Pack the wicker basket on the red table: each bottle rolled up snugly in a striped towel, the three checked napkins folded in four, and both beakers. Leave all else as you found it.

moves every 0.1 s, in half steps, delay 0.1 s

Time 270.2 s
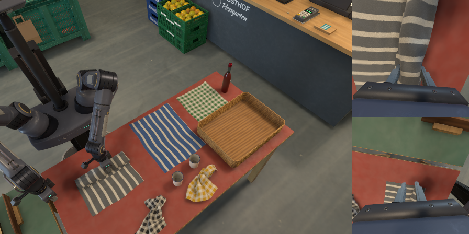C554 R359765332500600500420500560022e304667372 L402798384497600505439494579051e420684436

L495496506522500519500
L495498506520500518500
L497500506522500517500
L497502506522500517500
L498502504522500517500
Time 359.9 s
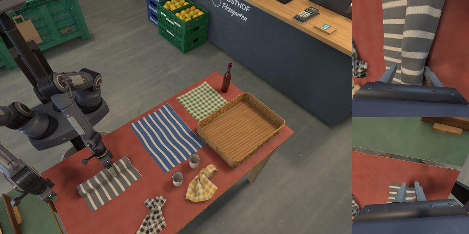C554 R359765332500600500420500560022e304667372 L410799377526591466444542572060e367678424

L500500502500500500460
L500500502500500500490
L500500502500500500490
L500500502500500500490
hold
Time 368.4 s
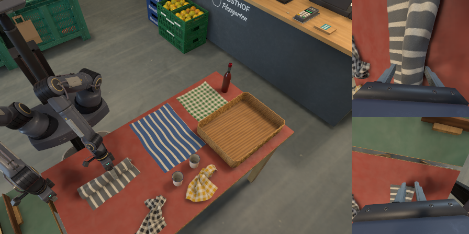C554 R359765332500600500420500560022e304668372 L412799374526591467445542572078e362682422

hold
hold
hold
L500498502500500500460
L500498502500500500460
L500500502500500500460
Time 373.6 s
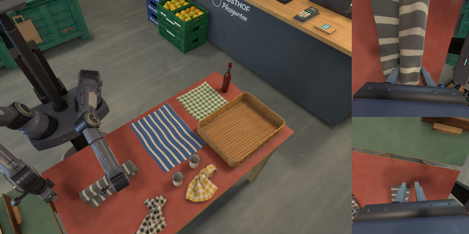C554 R359765332500600500420500560022e303668372 L414798372464581546450442564056e393724406

hold
hold
hold
hold
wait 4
L500498504
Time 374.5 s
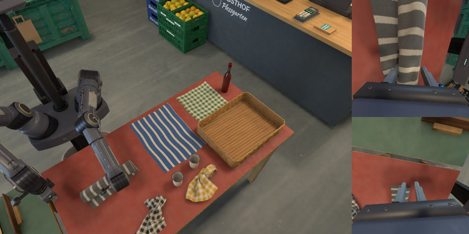C554 R359765332500600500420500560022e304668372 L414798372464581546450442564059e394724406

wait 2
L500498502
L502496500
L504490498
L504486496
L504486496
L504490498
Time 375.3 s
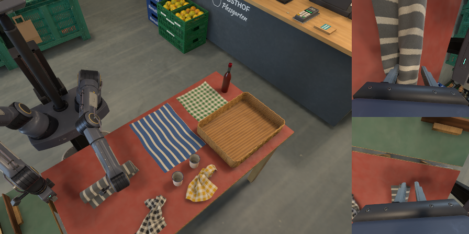C554 R359765332500600500420500560022e304668372 L415796371464581546450442564059e395725406

hold
L500498502
hold
hold
L498500504494500497520
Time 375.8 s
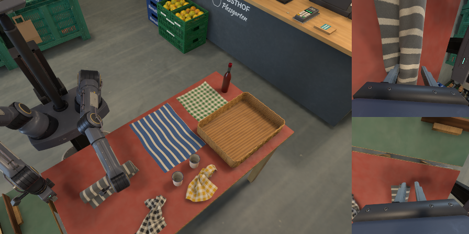C554 R359765332500600500420500560022e304668372 L416795370464581546450442564059e396725407

L498500504489500493500
L498498504481500486500
L500500504474500481500
L498498504472500479500
L497498506474500479500
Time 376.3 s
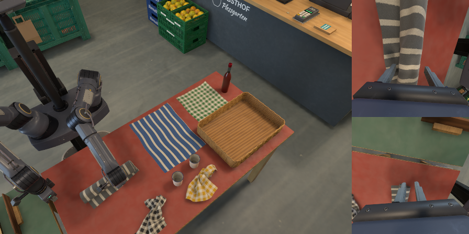C554 R359765332500600500420500560022e304668372 L415796370474591532444459572079e382710407

L499498506472500477500
L500498504472500479500
L498498504472500479500
L500498504474500479500
L500496504474500479500
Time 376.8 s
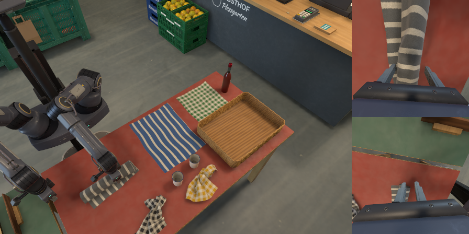C554 R359765332500600500420500560022e304668372 L415796371494600507439490578079e366697412

L498496504472500479500
L498496504472500479500
L500496504474500479500
L500496504480500484500
L498496504485500488500
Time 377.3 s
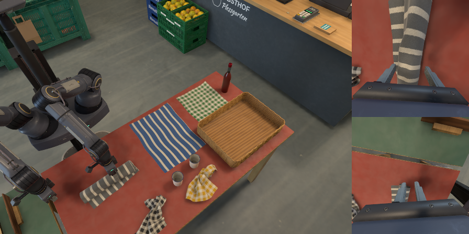C554 R359765332500600500420500560022e304668372 L414795372513598483440522577079e356689418

hold
L500498502
hold
hold
L500500502494500495500
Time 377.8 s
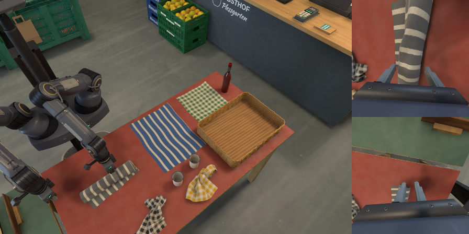C554 R359765332500600500420500560022e304668372 L414795372517596478441527576079e355688419

L500500504487500490500
L500500504483500488500
L504504502483498488500e527476511
L506512499489498491500
L506518497
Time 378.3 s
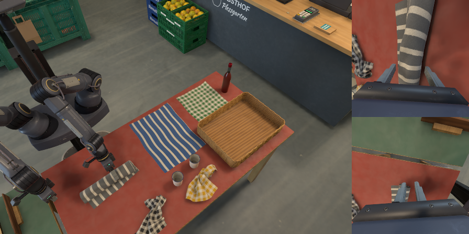C554 R359765332500600500420500560022e304668372 L415796372526591467444542571079e359683422

L504516496
L502510496
L502504500
hold
hold
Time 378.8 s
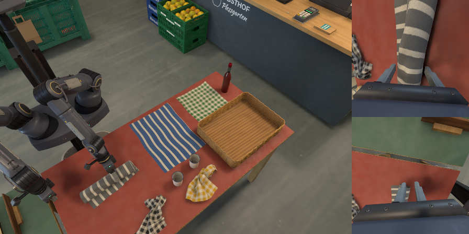C554 R359765332500600500420500560022e304668372 L415799370526591467444542571079e361685420

hold
L500500502500500500460
L500500502500500500460
L500498502500500500460
hold
L500498502500500500460
L502498502498500500490
